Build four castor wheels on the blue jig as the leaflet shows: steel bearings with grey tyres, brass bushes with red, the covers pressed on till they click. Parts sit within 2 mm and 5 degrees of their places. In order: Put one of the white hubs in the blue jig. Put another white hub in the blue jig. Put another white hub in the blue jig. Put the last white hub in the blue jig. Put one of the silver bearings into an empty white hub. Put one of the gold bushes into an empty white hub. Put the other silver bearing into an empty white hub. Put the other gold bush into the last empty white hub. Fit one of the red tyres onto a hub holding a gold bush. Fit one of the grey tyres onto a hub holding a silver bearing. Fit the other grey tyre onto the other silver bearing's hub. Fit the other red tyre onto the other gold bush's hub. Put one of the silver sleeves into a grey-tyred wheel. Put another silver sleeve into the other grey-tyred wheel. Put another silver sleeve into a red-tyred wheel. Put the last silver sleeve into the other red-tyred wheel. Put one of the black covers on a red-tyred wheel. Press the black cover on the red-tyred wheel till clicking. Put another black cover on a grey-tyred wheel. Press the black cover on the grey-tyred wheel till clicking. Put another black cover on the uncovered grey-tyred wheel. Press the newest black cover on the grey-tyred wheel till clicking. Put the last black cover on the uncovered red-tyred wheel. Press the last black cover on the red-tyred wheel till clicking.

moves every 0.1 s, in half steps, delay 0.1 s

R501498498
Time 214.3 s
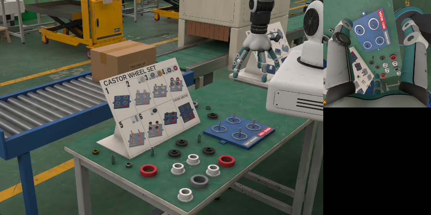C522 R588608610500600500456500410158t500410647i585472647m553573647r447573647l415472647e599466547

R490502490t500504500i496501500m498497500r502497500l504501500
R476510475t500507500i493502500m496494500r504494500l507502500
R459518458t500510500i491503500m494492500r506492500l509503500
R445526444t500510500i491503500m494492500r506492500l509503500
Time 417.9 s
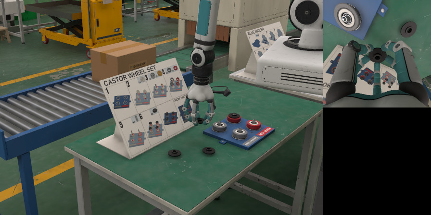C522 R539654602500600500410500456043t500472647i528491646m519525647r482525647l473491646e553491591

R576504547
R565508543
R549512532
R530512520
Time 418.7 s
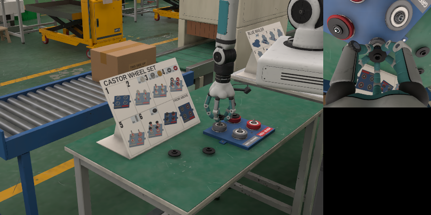C522 R560657615500600500410500456043t500472647i528491646m519525647r482524647l473491646e567493606

hold
hold
R500500497
hold
hold
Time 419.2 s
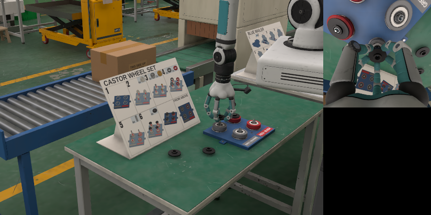C522 R560657615500600500410500456043t500472647i528491646m518525647r482524647l473491646e567493606

hold
R503504500
R504510501
R504518501
R503524500
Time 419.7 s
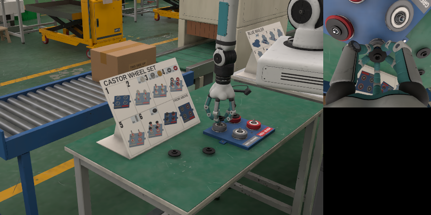C522 R560658615500600500410500456043t500472647i528491646m518525647r482524647l473491646e566494607

R501522498
R501514498t500507498m494491496r508492496
R501506498
hold
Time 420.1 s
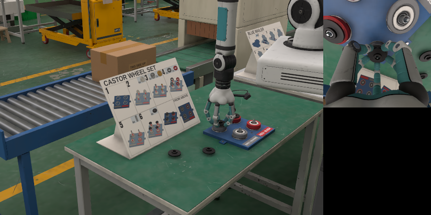C522 R560663615500600500410500456043t500472647i528491646m518525647r483525647l473491646e565498609

hold
Rt500503498i496502498m496496498r503496498l504501498
Rt500500499i500501500m499500500r500499500l500499500
Rt500499500i501500500m500501500r500501500
Rm501501500r500501500l499500500
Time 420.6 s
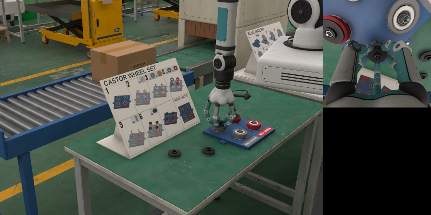C522 R560663615500600500410500456045t500471647i529491647m519525647r482525647l472491646e565499609

Rt500499500i501500500r500501500
Rt500499500i501499500m501501500r499501500l499500500
Rt500496500i503499500m502503500r498503500l497499500
Rt500497500m502502500
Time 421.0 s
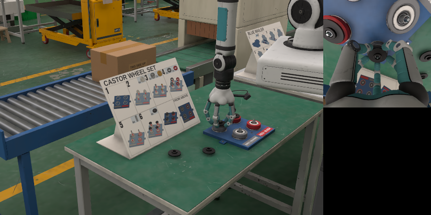C522 R560663615500600500410500456048t500470647i530490647m520526647r481526647l471491647e565499609

Rt500497500m500501500r499501500
Ri500500499m499499500
R501490498i499500500r500499500
R500474497
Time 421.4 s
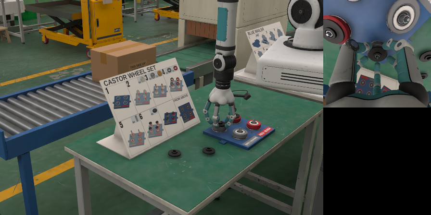C522 R560663615500600500410500456053t500466647i532490647m521528647r480528647l468490647e565499609

R498472499r500499499
hold
hold
hold
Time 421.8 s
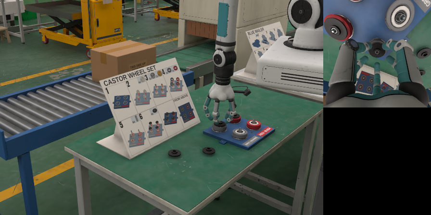C522 R560659615500600500410500456052t500466647i532490647m520527647r480527647l468490647e566495607

hold
Rt500505500i496501500m497497500r502498501l504501500
Rt500508500i493502500m495494500r504495501l507502500
Rt500511500i490503500m493491500r506492500l510503500
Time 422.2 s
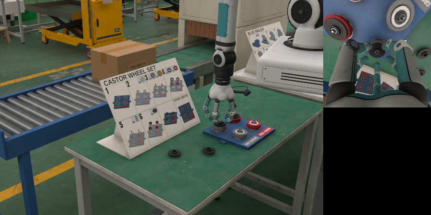C522 R560659615500600500410500456048t500468647i530490647m519526647r481527647l470490647e566495607

Rt500506500i495502500m496495500r504495500l505502500
Rt500505499i495502499m496495499r504495499l505502499
Rt500504498i495502498m497496498r503496498l504501498
R501502498t500508496i490503495m493491495r506491495l510503495
